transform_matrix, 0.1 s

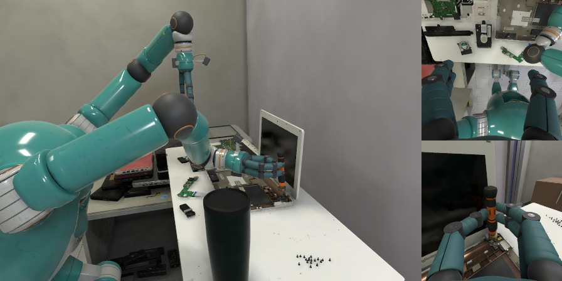R 695 -98 104, 85 -52 -6, -52 -85 1, 9, tips 0 -13 145, 12 13 146, -12 13 146. L 493 178 272, 0 0 -100, 0 -100 0, 126, tips 0 75 145, 12 -74 147, -12 -74 147. Camera 392 -761 411, 17 94 -30, 98 -20 -6
right matrix: 0.058 -0.524 0.849 0.695 -0.024 -0.851 -0.524 -0.098 0.998 0.010 -0.062 0.104; gripper: 0.009; thumb: 0.000 -0.013 0.145; index: 0.012 0.013 0.146; middle: -0.012 0.013 0.146
left matrix: 1.000 0.001 0.000 0.493 0.001 -1.000 -0.001 0.178 0.000 0.001 -1.000 0.272; gripper: 0.126; thumb: 0.000 0.075 0.145; index: 0.012 -0.074 0.147; middle: -0.012 -0.074 0.147

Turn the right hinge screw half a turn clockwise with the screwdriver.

right matrix: 0.071 -0.311 0.948 0.695 -0.011 -0.950 -0.311 -0.101 0.997 0.012 -0.071 0.104; gripper: 0.000; thumb: 0.000 0.011 0.133; index: 0.012 -0.006 0.136; middle: -0.012 -0.007 0.137
